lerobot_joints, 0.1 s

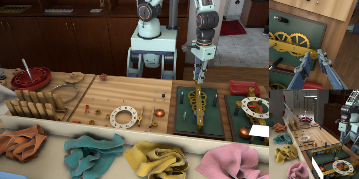R joints -67 31 -34 111 24 45 79, 375 291 94, -1 0 -100, -86 -51 1, 22. Torso joints 312. Base. Camera 1243 195 681, -77 -20 -61, -21 98 -6
{"j1.pos": -67.3, "j2.pos": 31.1, "j3.pos": -33.8, "j4.pos": 111.1, "j5.pos": 24.2, "j6.pos": 45.3, "j7.pos": 79.5, "grip.pos": 16, "t1.pos": 311.9, "forward.pos": 0.0, "left.pos": 0.0, "turn_left.pos": 0.0}

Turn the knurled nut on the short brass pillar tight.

{"j1.pos": -72.5, "j2.pos": 33.2, "j3.pos": -40.5, "j4.pos": 111.1, "j5.pos": 29.0, "j6.pos": 46.6, "j7.pos": 104.6, "grip.pos": 9, "t1.pos": 312.1, "forward.pos": 0.1, "left.pos": -0.1, "turn_left.pos": 0.0}
